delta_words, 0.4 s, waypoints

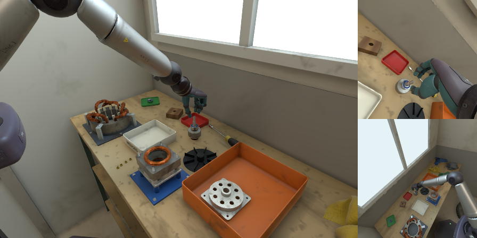R 39 404 724, 5 100 3, 69 -6 72, 30, tips 15 24 124, 23 69 126, 6 69 126, -10 40 66, -22 39 59. Base. Camera 1360, -3 51 86, 100 5 0

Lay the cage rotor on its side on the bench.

R up 3 tipaway 0t500500500i500500500m500501500r500500500l500500500
